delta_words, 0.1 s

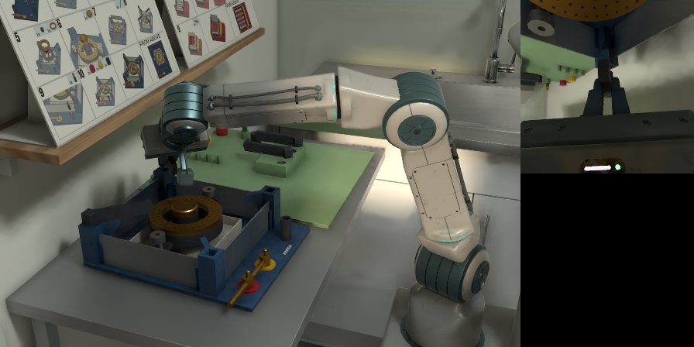R -180 483 1079, -27 67 70, -93 0 -35, 10. Base. Camera 623, 0 43 90, 100 1 0

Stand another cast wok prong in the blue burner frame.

R right 1 down 3 tipaway 0 close 10 B500500500
